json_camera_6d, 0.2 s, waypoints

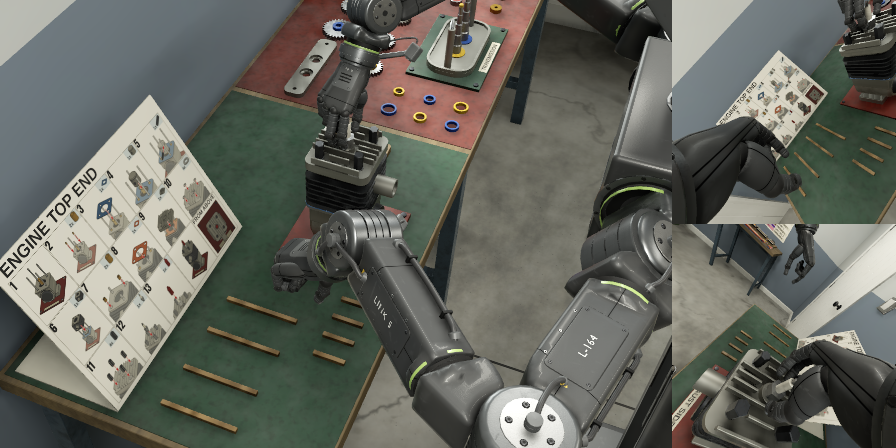R 19 -146 1382, -1 68 73, -52 62 -59, 33, tips 13 16 104, 20 62 105, 5 62 105, -8 33 56, -18 33 50. L -38 87 1129, 0 68 73, 79 45 -42, 14, tips 13 -20 105, 13 -58 106, 5 -36 62, -8 -34 56, -18 -33 50. Base. Camera 1954, 1 -68 -73
{"right": {"position": [0.019, -0.146, 1.382], "rotation": [0.855, 0.383, -0.350, -0.519, 0.624, -0.585], "gripper": 0.033, "thumb": [0.013, 0.016, 0.104], "index": [0.020, 0.062, 0.105], "middle": [0.005, 0.062, 0.105], "ring": [-0.008, 0.033, 0.056], "little": [-0.018, 0.033, 0.050]}, "left": {"position": [-0.038, 0.087, 1.129], "rotation": [0.612, -0.575, 0.542, 0.790, 0.450, -0.416], "gripper": 0.014, "thumb": [0.013, -0.020, 0.105], "index": [0.013, -0.058, 0.106], "middle": [0.005, -0.036, 0.062], "ring": [-0.008, -0.034, 0.056], "little": [-0.018, -0.033, 0.050]}, "base": [0.000, 0.000, 0.000]}

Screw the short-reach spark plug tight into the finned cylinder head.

{"right": {"position": [0.019, -0.143, 1.384], "rotation": [0.853, 0.385, -0.352, -0.522, 0.622, -0.584], "gripper": 0.033, "thumb": [0.012, 0.016, 0.105], "index": [0.020, 0.062, 0.105], "middle": [0.005, 0.062, 0.105], "ring": [-0.009, 0.034, 0.056], "little": [-0.018, 0.033, 0.050]}, "left": {"position": [-0.038, 0.087, 1.129], "rotation": [0.612, -0.575, 0.543, 0.791, 0.449, -0.416], "gripper": 0.014, "thumb": [0.013, -0.021, 0.105], "index": [0.013, -0.058, 0.106], "middle": [0.005, -0.036, 0.062], "ring": [-0.008, -0.034, 0.055], "little": [-0.017, -0.033, 0.050]}, "base": [0.000, 0.000, 0.000]}
